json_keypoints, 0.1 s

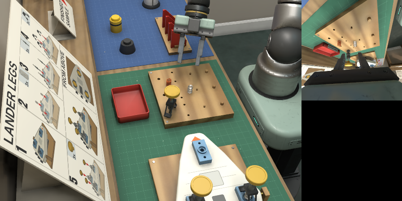R 356 21 106, 28 61 -74, -91 41 -1, 40. Camera 641 798 796, -15 -67 -72, -98 21 1
{"arm": {"points": [322.8, -51.7, 195.0, 383.4, 9.0, 105.8, 328.6, 33.5, 105.4]}}

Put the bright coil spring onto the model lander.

{"arm": {"points": [321.9, -41.9, 170.7, 377.5, 23.3, 81.5, 321.1, 44.0, 81.7]}}
